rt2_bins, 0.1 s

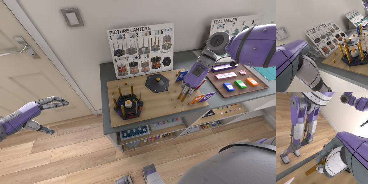R 297 -352 973, 0 0 -100, -39 92 0, 3, tips 15 36 124, 24 53 125, 5 55 125, -10 42 56. L 366 207 993, 12 -45 -88, -67 62 -40, 96, tips 15 12 123, 21 -106 124, 4 -106 125, -13 -107 122. Base. Head -21 55. Camera 100 -26 1400, 54 -20 -82, -35 -94 0

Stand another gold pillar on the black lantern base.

0 131 145 136 129 128 128 255 128 128 128 128 128 128 128 128 128 128 128 128 128 128 128 128 128 128 0 128 128 128 128 128 128 128 128 128 128 128 128 128 128 128 128 128
